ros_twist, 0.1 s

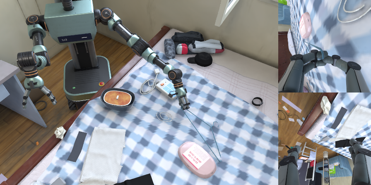R 737 -168 331, 50 0 -87, 0 100 0, 126, tips 0 -75 146, 12 74 147, -12 74 147. L 736 644 53, 78 13 -62, -61 -10 -79, 0, tips 0 4 128, 12 -1 129, -12 -2 130. Camera 1536 213 1309, -62 10 -78, 18 98 -1

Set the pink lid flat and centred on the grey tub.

right_twist: {linear: {x: 0.000, y: 0.000, z: 0.000}, angular: {x: 0.00, y: 0.00, z: 0.00}}
right_gripper: {position: 0.126}
right_thumb: {thumb_x: 0.000, thumb_y: 0.000, thumb_z: 0.000}
right_index: {index_x: 0.000, index_y: 0.000, index_z: 0.000}
right_middle: {middle_x: 0.000, middle_y: 0.000, middle_z: 0.000}
left_twist: {linear: {x: -0.006, y: -0.012, z: 0.001}, angular: {x: 0.00, y: 0.01, z: -0.15}}
left_gripper: {position: 0.000}
left_thumb: {thumb_x: 0.000, thumb_y: 0.000, thumb_z: 0.000}
left_index: {index_x: 0.000, index_y: 0.000, index_z: 0.000}
left_middle: {middle_x: 0.000, middle_y: 0.000, middle_z: 0.000}
